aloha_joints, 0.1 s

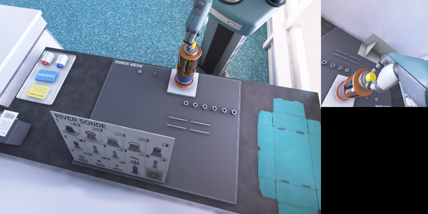R joints -13 -7 133 17 0, 461 111 302, 0 0 -100, 97 24 0, 18, tips 14 24 125, 17 69 126, 6 45 70. Torso joints 612. Base. Camera 823 347 732, -23 -28 -93, -74 68 -2
[-0.234, -0.130, 2.324, 0.302, -0.005, 0.18, 0.014, 0.024, 0.125, 0.017, 0.069, 0.126, 0.006, 0.045, 0.070, 0.612, 0.000, 0.000, 0.000]

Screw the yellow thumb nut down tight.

[-0.234, -0.130, 2.324, 0.302, -0.004, 0.10, -0.003, 0.031, 0.125, 0.032, 0.062, 0.126, 0.006, 0.044, 0.070, 0.612, 0.000, 0.000, 0.000]
